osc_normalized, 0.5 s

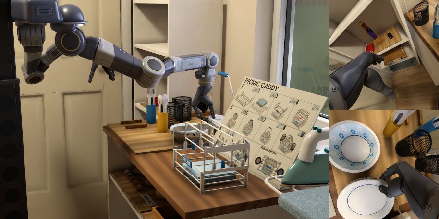R 634 -306 70, 31 -47 -83, -45 70 -56, 10, tips 14 33 124, 24 58 126, 7 59 124, -10 42 56, -22 42 51. L 405 221 177, 0 0 -100, -100 0 0, 96, tips 15 12 123, 21 -106 124, 4 -106 125, -13 -107 122, -28 -104 102. Base. Camera -526 -1711 530, 54 81 -23, 83 -55 0

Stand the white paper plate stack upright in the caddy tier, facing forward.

[0.000, 0.008, 0.422, 0.147, 0.038, -0.256, 1.00, 0.000, 0.000, 0.000, 0.000, 0.000, 0.000, 0.000, 0.008, 0.004, -0.006, 0.005, -0.004, 0.000, 0.000, 0.000, 0.000, 0.000, 0.000, 0.000, 0.000, 0.000, -1.00, 0.000, 0.000, 0.000, 0.000, 0.000, 0.000, 0.000, 0.000, 0.000, 0.000, 0.000, 0.000, 0.000, 0.000, 0.000, 0.000, 0.000, 0.000]
